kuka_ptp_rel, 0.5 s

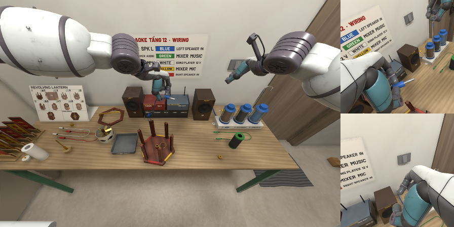R joints 83 73 -63 128 53 -75 108, 644 -292 464, 36 44 -82, 77 -64 -1, 15, tips 24 34 133, 26 82 135, 8 55 93. L joints 123 48 -110 126 75 -50 66, 558 25 414, -9 -18 -98, -91 42 1, 0, tips 24 -42 132, 27 -70 135, 9 -55 79. Torso joints 560. Base. Head 0 45. Camera 121 0 743, 71 0 -71, 0 -100 0

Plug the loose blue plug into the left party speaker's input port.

R: GRIP(14.8)
